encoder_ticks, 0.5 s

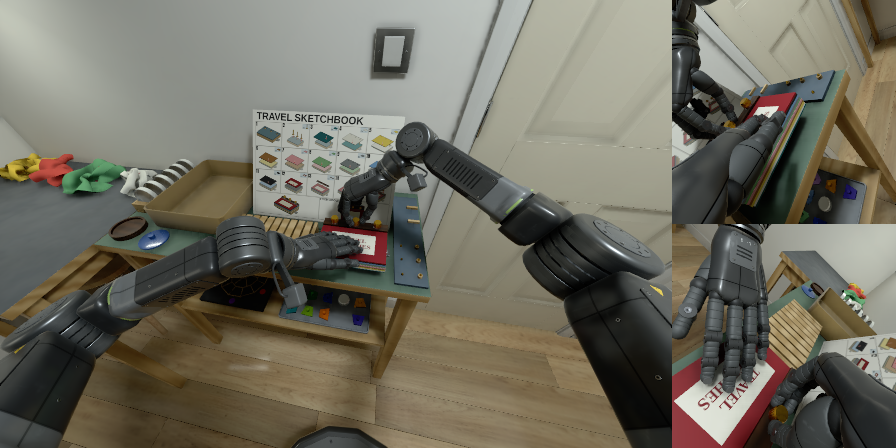R joints 95 18 -73 61 108 -76 -53, 597 -13 878, 0 4 -100, -5 100 4, 11, tips 15 34 124, 24 60 126, 6 60 125, -10 40 64, -21 39 58. L joints 66 41 -57 126 54 -72 26, 454 55 832, 9 -8 -99, -67 73 -12, 30, tips 56 -104 75, 27 -143 96, 4 -153 102, -18 -145 98, -40 -123 85. Torso joints 172. Base. Head 4 33. Camera 172 7 1258, 73 6 -68, 7 -100 -1
3124,2253,1221,2744,3280,1186,1448,11,15,34,124,24,60,126,6,60,125,-10,40,64,-21,39,58,2803,2512,1403,3480,2666,1225,2345,30,56,-104,75,27,-143,96,4,-153,102,-18,-145,98,-40,-123,85,172,0,0,2048,2092,2420

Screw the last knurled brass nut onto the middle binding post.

3153,2352,1135,2994,3029,1378,2068,0,17,51,118,22,50,122,6,53,122,-10,40,58,-21,40,53,2814,2500,1390,3459,2687,1195,2341,15,56,-104,75,27,-143,97,4,-132,120,-18,-144,98,-40,-122,86,172,0,0,2048,2092,2421
